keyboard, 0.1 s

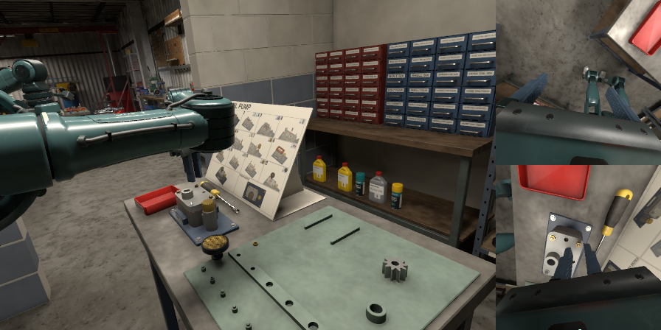R -179 275 752, 0 100 0, 46 0 89, 23. L -586 162 815, 0 100 0, 82 0 -58, 110. Base. Camera 376, -3 33 94, 99 10 0

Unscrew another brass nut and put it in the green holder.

R> f1
